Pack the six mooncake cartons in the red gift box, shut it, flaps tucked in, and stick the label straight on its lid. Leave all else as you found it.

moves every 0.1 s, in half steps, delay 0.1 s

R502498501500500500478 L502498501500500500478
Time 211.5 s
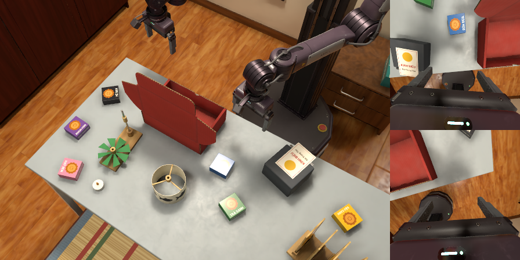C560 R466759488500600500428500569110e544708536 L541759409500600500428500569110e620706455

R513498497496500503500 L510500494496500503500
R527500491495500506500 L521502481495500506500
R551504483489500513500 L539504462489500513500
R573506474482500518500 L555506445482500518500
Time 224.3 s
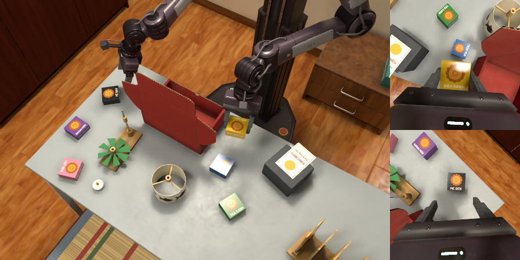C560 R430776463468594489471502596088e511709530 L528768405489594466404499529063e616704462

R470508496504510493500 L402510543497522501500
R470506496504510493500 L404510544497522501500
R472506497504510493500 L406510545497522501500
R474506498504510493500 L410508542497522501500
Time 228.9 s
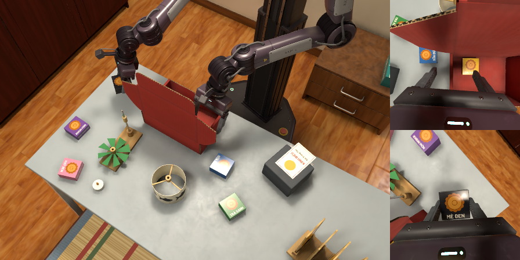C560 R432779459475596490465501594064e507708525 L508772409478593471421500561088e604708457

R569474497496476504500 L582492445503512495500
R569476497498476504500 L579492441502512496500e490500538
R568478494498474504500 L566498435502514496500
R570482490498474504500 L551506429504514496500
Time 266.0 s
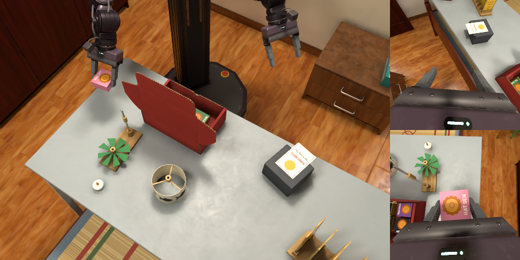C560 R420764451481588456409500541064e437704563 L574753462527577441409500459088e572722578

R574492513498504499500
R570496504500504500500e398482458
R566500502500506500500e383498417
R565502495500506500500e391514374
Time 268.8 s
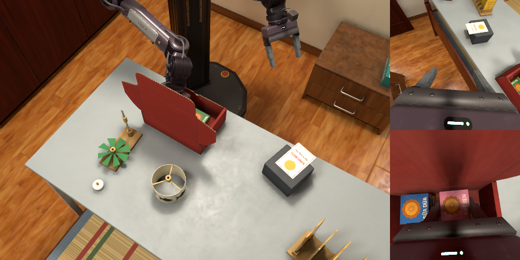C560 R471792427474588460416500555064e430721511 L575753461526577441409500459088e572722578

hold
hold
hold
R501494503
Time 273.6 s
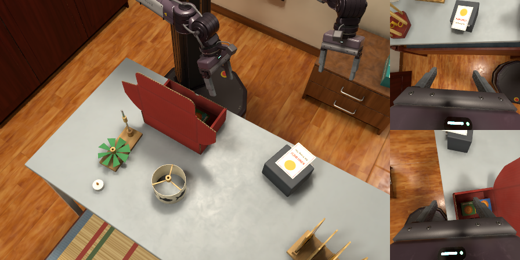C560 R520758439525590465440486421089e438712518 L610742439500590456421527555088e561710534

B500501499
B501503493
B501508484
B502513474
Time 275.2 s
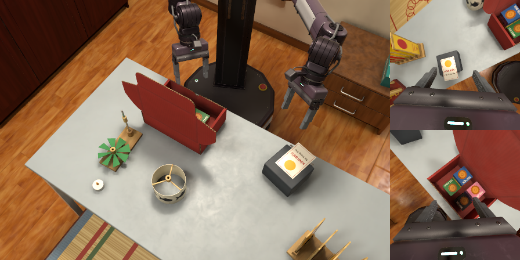C560 R493758447502590457407486467089e467712557 L568742397476590463464527589088e580710505

B508535426
B507533431
B506530436
B506527442
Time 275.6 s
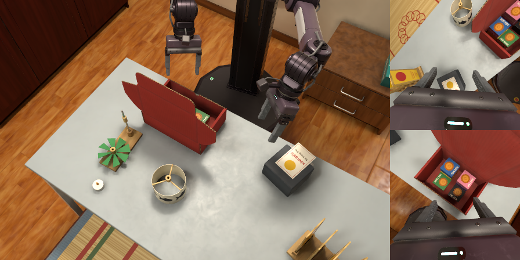C560 R486758454492590458402486488089e484712567 L547742388468590470484527595088e582710491

B505524449
B504520457
B503516465
B502512474
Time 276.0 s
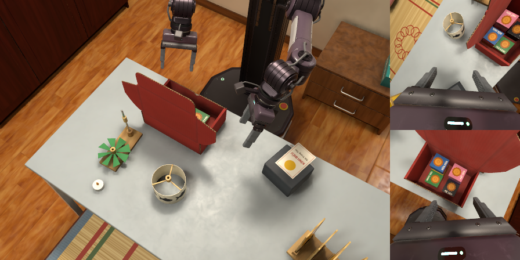C560 R481758459486590460401486503089e497712571 L532742385464590475499527596088e582710481

B501508484
B500503493
hold
hold
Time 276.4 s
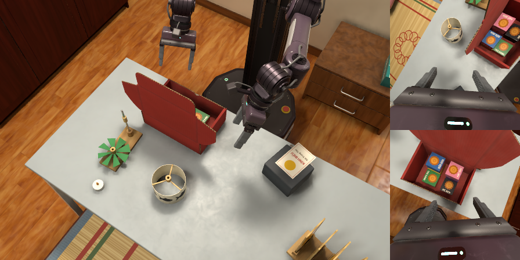C560 R480758461484590460401486508089e502712573 L528742385463590476503527596088e582710477

hold
hold
hold
hold
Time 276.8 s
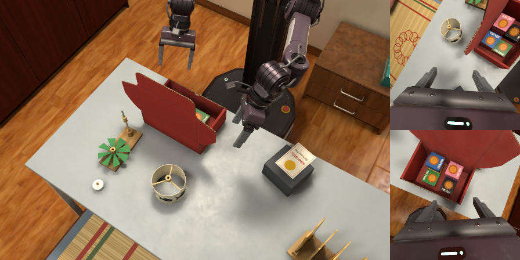C560 R479758461484590460401486507089e502712573 L528742385463590476503527596088e582710477

Re493500496
Re483498498
R499498502500500500462e481498497 L501498503500500500462
R491490500500496500500e500502491 L497498505
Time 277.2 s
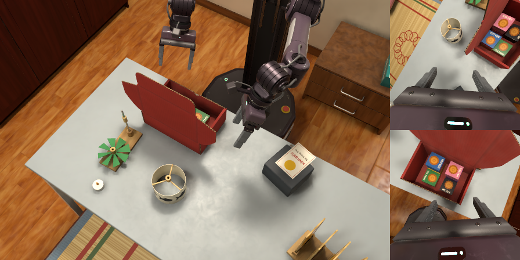C560 R480758461484590460401486507089e499712573 L528742385463590476503527596088e582710477

R477480497501490503500e522508482 L494498508
R458464495500484504500e546514463 L487496513
R440448490501478507500e560516434 L480494517
R430444483503474508500e557512404 L477494520
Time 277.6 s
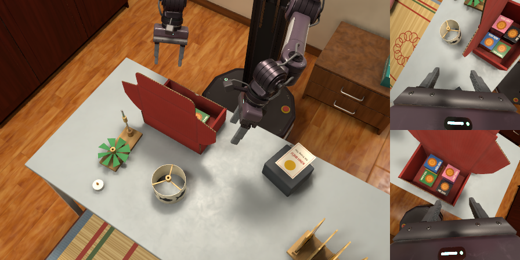C560 R472752460486590459401484498062e504713569 L525742387463590476503527596069e582710478

R428450473503472508500e538502385 L477496520
R429456462501472507500e508494381 L478496518
R431460454501472507500e483486386 L477494520
R433472451503472508500e460482406 L475494519
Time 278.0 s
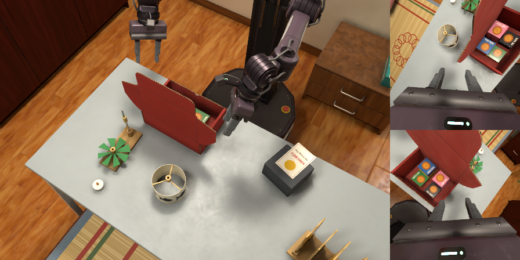C560 R456741453490590457405478477051e513714546 L520741391463590476503527596050e583710479

R435486452500474509500e439482429 L477494520500498500500
R446498461501480507500e438486458 L482494518
R462504474500486504500e449488477 L487494513
R481504488 L494496508
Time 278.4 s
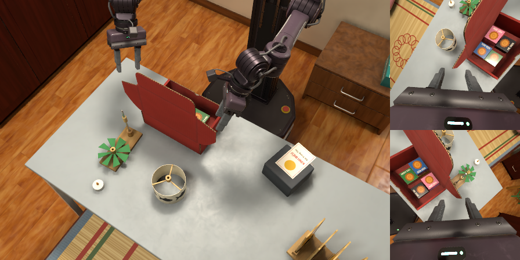C560 R443740442494590457412474459051e503710529 L515740394463590476502527596050e583711479

R496500500499498502500
hold
hold
R502498501
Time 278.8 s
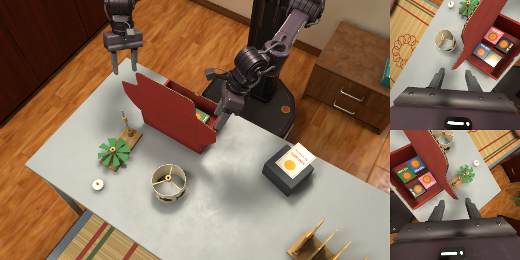C560 R442740442494590456413473458051e500709528 L514740395463590476502527596050e584711479

hold
R499498502
L501498503
L501498503
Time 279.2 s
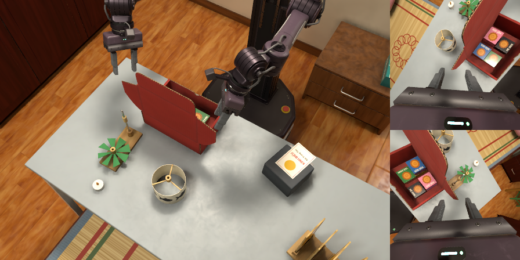C560 R441740441494590456413473458051e500709528 L514740395463590476502527596050e583711479

hold
hold
R501508498 L498508499
R502520492 L495520497
R500532487 L488532492
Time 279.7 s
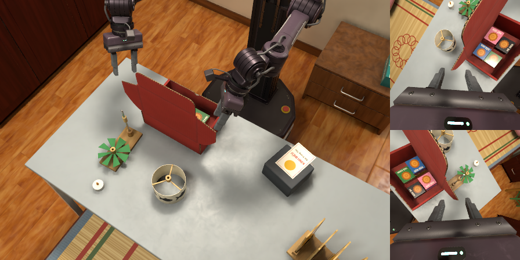C560 R441742440494590456413473458051e498710529 L513742394463590476502527596050e584711478

R500542482 L485540490
R498542481 L485542490
R499534484 L488536492
R501522489 L494524495
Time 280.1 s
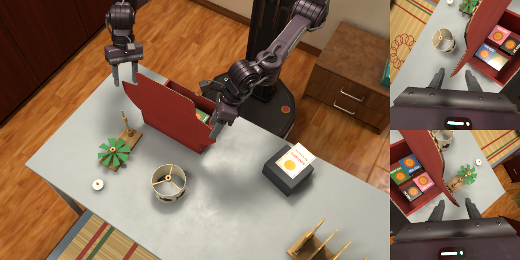C560 R441750437494590457413474458051e493710532 L510751392464590476502526596050e586711475

R502512496500500500460 L498512499499500502460
R505504507500500500460 L504502506499500502460
R511500514499500502460 L510500516500500500460
R519500525 L518500527
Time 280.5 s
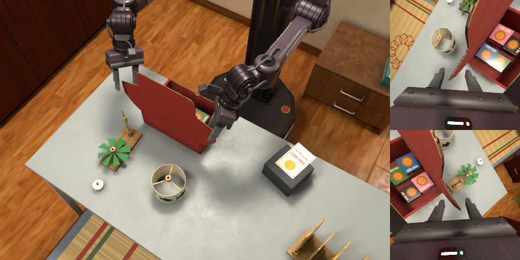C560 R441753436494590457413473458051e492710533 L510753392463590476502527596050e587711474

R525502535500500500460 L521502538500500500465
R530506538500500500466 L521508542
R534510535 L519510543
R529512530 L517512538501498503500
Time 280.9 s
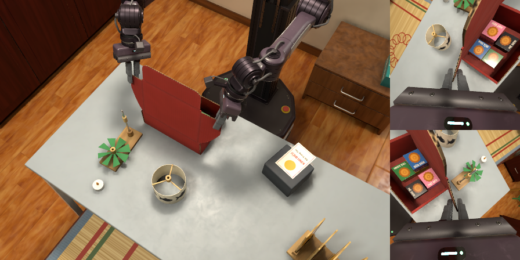C560 R447754444493590456414473457008e496712539 L514754400463590476502527596009e591713480

R522510522498506499500 L511512532500496504500
R520506514497516496500 L506512528502488510500
R517504511497518496500 L504508518503484513500
hold
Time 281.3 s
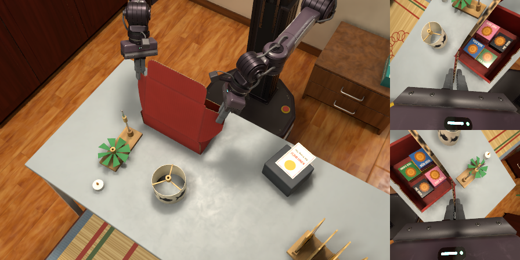C560 R451757448493589455410475464002e502714545 L516757406460588474495526596008e597714487

hold
hold
R504500502500504500500 L502500501501496503500
R505500503499508497500 L503500504500492504500
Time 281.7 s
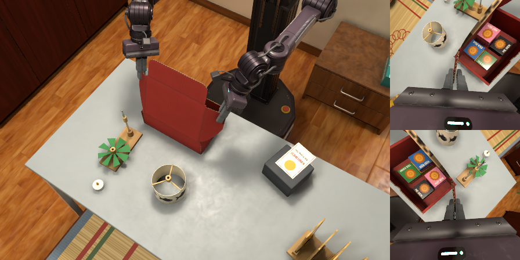C560 R452757448492589455409475466002e502714547 L516757406459587474492525596008e597714489

R508500502497514496500 L503502508501488507500
R510500503496520494500 L502504510503484513500
R512500504496522494500 L501504512502480514500
R513500502497524492500 L499504511501478516500
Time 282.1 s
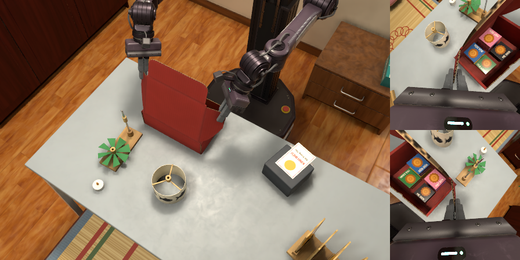C560 R453757449490588454405478478002e504714549 L516758408456584470480523595008e599715492

R513500502497524492500 L497502510501480516500
R513500502496524494500 L497504510501480516500
R513500502496522494500 L497504510501480516500
R513500500496520494500 L497504510499480515500
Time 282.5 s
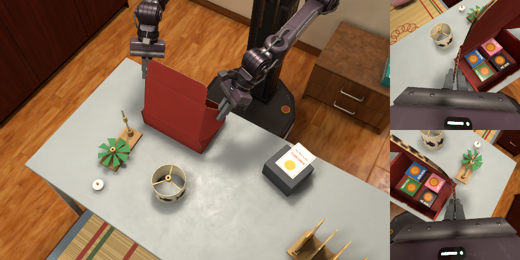C560 R456758449486588454402483497002e505715553 L516759409451579463462519591008e602715497

R509500500498514495500 L496502509499484511500
R507498499500510496500 L497502505498490508500
L499500502500496504500
L501500503
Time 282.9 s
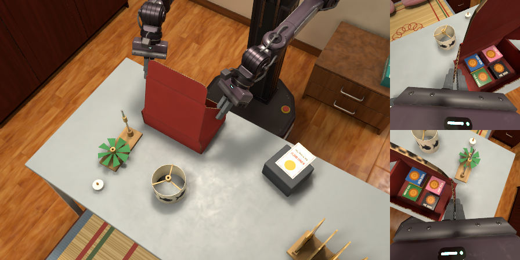C560 R457758449485588455401486507002e506715554 L515759411449575458452516586008e603714501

hold
hold
R505500503498504499500 L500500504498496504500
R508500502496510498500 L499500506499490506500
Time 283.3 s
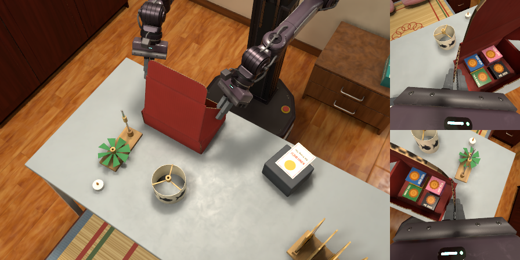C560 R457758449484588455401486508002e506715554 L515759411449575458452515586008e603714502

R511500501496516496500 L496502509499482511500
R513500500496522494500 L494504513499476515500
R516500499495526493500 L492506516498472517500
R517500497493528492500 L491504513497468519500
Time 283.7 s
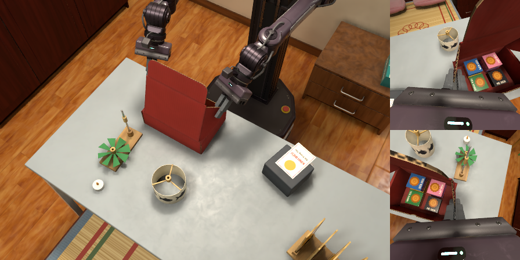C560 R459758449481587455403490522002e506715556 L513760412449570450438511578008e603714506

R518500496493528492500 L489504513497466519500e485494521
R516500495495528493500 L490504511496468516500e491498509
R516500495495528493500 L490506511495470515500e493500501
R516500495493528492500 L491506509494470517500e493500496
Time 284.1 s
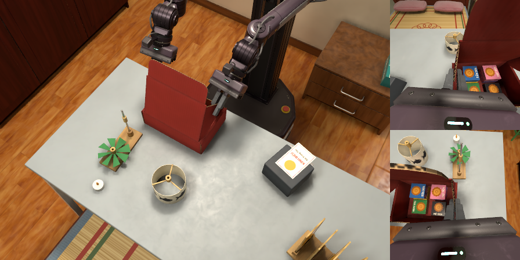C560 R462758448475586456410497544002e504714558 L511761415454562436420503560008e601712511

R516502495492526494500 L493504510489472517500e492502494
R516504499488522496500 L495506511487476516500e492502494
R516510504484516501500 L498510513482482518500e494500499
R516512508482510504500 L501514512478488518500e498500495
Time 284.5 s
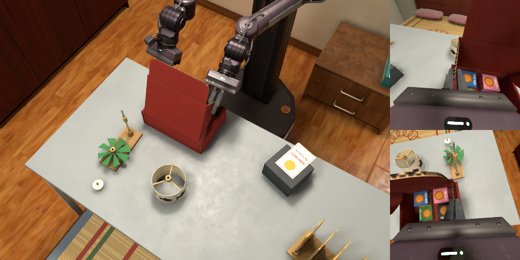C560 R465759447470584455420504560002e503714559 L509763417461551423410496544008e599713510

R514516512480506508500 L504518513476492517500e504504484
R513520513479502510500 L508518511471496517500e502504483
R512522513479500512500 L508520511471500517500
R512522513480498512500 L508520511472502515492
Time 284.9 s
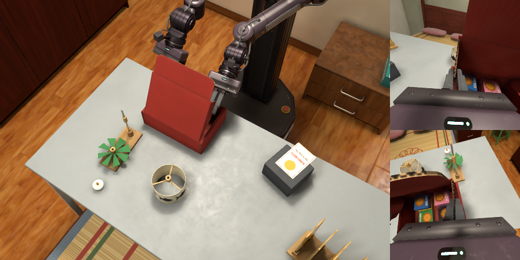C560 R467763449461573443422507563002e505714567 L510767419459529413409492540008e600713508

R509522513484492514500 L509520509472506511500
R506522514488490514500 L511518505475512505500
R504516511492492512500 L512514504479512501500
R503512508496492507500 L509508500487510500500
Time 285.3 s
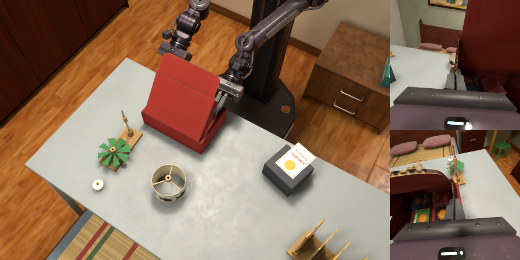C560 R468768452456559433419506558002e506712574 L512771421452509413412495547002e598714505

L506502501494506499500
R504502502503498499500
R504502502
hold
R504502502503500499512
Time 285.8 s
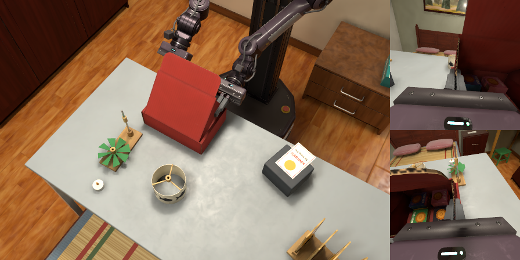C560 R468769453456557431417504556002e505712575 L513772421449505414414498551002e599714503

hold
hold
hold
R504496502501500498540
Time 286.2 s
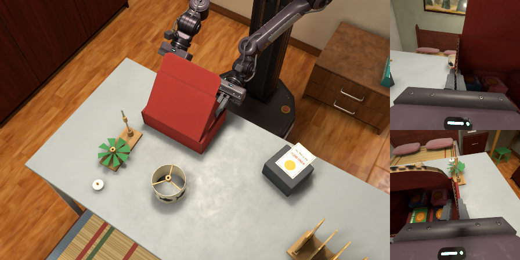C560 R468769453456558431417504556014e505712575 L513772421449505414414498551002e599714503

R507486513502498501540
R511474523504494504540
R517458533508488506500
R518444536513482511500
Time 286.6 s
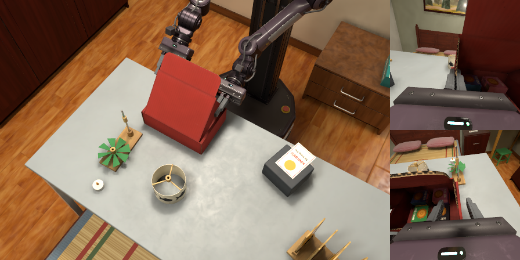C560 R470765456458559431415501553054e505711578 L513772421449505414414498551002e599714503

R516440530515478514500
R513440522517476515500
R513442518517474515500
R514442516517474515500
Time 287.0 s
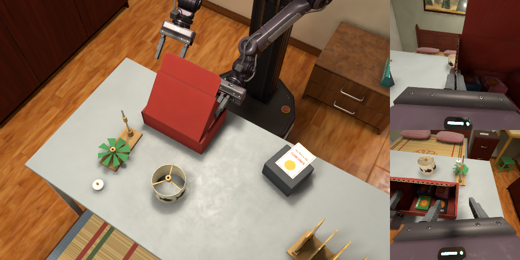C560 R473752462463563432408486537068e499706587 L513772421449505414414498551002e599714503

R513440518519474516500
R513440518519474516500
R513442518519474516500
R512442517518476513500
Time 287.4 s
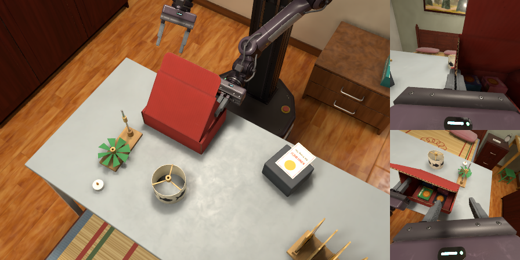C560 R476739466469569434405471514068e491702592 L513772421449505414414498551002e599714503

R513442518518474513500
R512444515517474515500
R512452499519474516500
R509462482519476516500
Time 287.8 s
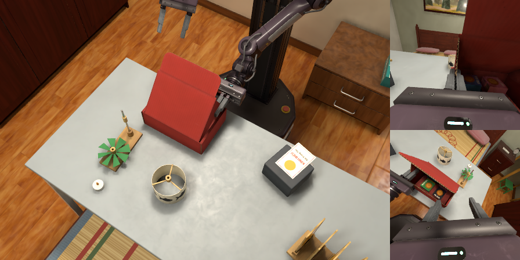C560 R478727470474574438409460491068e486700593 L513772421449505414414498551002e599714503

R505474462517476515500
R504484448518474513500
R505488442520474514500
R505486440519474516500
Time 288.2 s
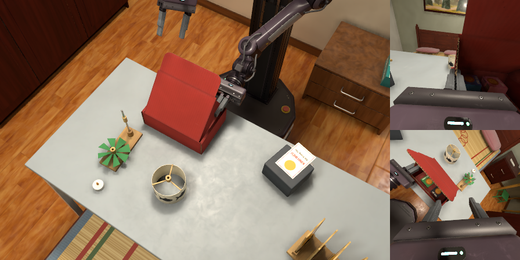C560 R479722460476580445418453468068e496710577 L513772421449505414414498551002e599714503

R505488442517474515500
R505492446517474515500
R505508454517474515500
R505524460518476513500
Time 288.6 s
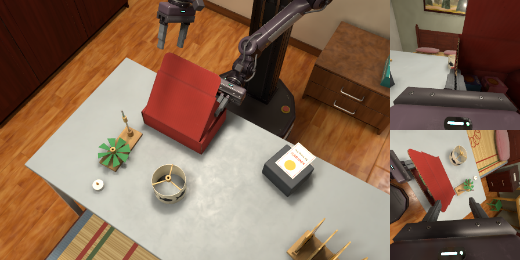C560 R479720447477584451433450445068e497714556 L513772421449505414414498551002e599714503

R503538468518476513500
R505544473517476515500
R504538479513482511500
R503528490508488506500
